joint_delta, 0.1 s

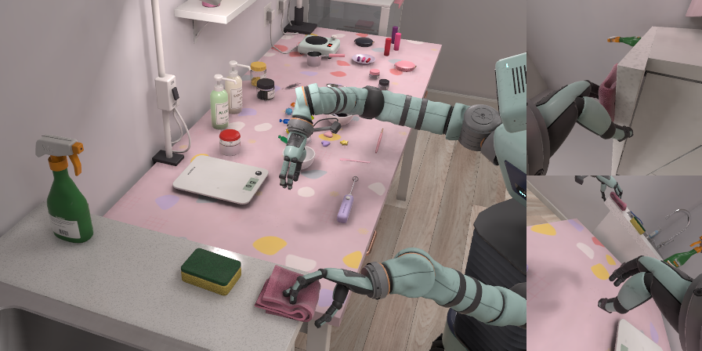R joints 104 72 -47 76 119 -77 9, 745 -243 98, 13 12 -98, 74 65 18, 36, tips 13 15 104, 18 64 105, 4 63 106. L joints 98 30 -9 56 25 -39 -3, 925 184 143, 81 19 -55, -56 48 -67, 61, tips 13 -8 105, 17 -88 105, 3 -75 105. Torso joints 16. Camera 1295 818 917, -34 -76 -56, -92 40 1

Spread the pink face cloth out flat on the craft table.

R500499500499500500500499t500500501i500500501m500500500 L480498512518477529513479t500483498i501512503m500505500
